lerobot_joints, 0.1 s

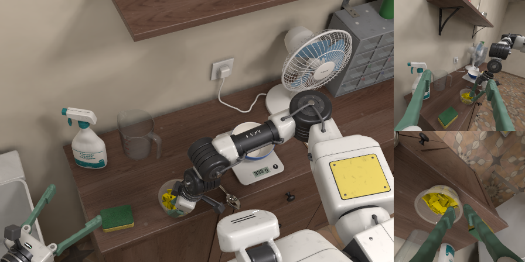R joints 123 16 -102 110 -69 -17 132, 536 -45 77, 25 16 -96, -76 65 -8, 19. L joints 39 39 25 137 -66 10 -106, 504 235 349, 54 -84 -9, -84 -54 -3, 124. Torso joints 404. Camera -59 254 1349, 52 -30 -80, -42 -91 7
{"right_j1.pos": 123.1, "right_j2.pos": 16.2, "right_j3.pos": -102.3, "right_j4.pos": 110.2, "right_j5.pos": -69.5, "right_j6.pos": -16.8, "right_j7.pos": 132.0, "right_grip.pos": 16, "left_j1.pos": 39.0, "left_j2.pos": 39.4, "left_j3.pos": 25.4, "left_j4.pos": 137.0, "left_j5.pos": -66.3, "left_j6.pos": 9.7, "left_j7.pos": -106.2, "left_grip.pos": 100, "t1.pos": 404.1}

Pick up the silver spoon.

{"right_j1.pos": 127.8, "right_j2.pos": 17.4, "right_j3.pos": -103.6, "right_j4.pos": 113.2, "right_j5.pos": -70.0, "right_j6.pos": -12.8, "right_j7.pos": 136.9, "right_grip.pos": 20, "left_j1.pos": 36.1, "left_j2.pos": 35.0, "left_j3.pos": 20.7, "left_j4.pos": 139.9, "left_j5.pos": -66.0, "left_j6.pos": 0.8, "left_j7.pos": -109.0, "left_grip.pos": 100, "t1.pos": 408.9}
